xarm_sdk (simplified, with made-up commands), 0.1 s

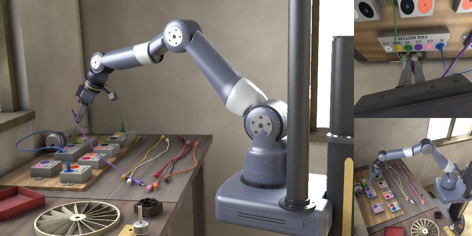R 768 -15 147, 49 10 -87, -45 88 -16, 11. Base. Camera -314 1203 458, 48 -86 -20, -88 -48 -4
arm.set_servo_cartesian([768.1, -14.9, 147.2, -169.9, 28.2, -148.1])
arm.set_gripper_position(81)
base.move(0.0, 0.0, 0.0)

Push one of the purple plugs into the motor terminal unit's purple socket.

arm.set_servo_cartesian([779.6, -1.4, 119.6, -175.4, 33.7, -156.4])
arm.set_gripper_position(0)
base.move(-0.1, 0.0, 0.0)
